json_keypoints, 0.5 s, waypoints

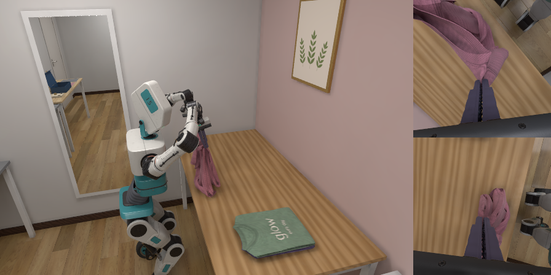R 381 -130 336, 25 -1 -97, -97 7 -25, 3. L 397 102 335, 23 -5 -97, -76 61 -21, 3. Base. Camera -15 -1469 1050, 26 87 -43, 95 -30 -3
{"right": {"points": [351.0, -128.1, 451.7, 392.2, -130.5, 338.4, 370.2, -128.9, 332.7]}, "left": {"points": [369.4, 108.4, 451.6, 388.2, 109.4, 332.5, 405.7, 95.4, 337.4]}, "base": [0.0, 0.0, 0.000]}

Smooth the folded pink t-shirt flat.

{"right": {"points": [392.4, -131.4, 408.5, 423.8, -132.9, 292.2, 403.2, -131.4, 288.5]}, "left": {"points": [411.0, 105.9, 407.8, 420.9, 106.8, 287.7, 438.3, 93.1, 291.1]}}
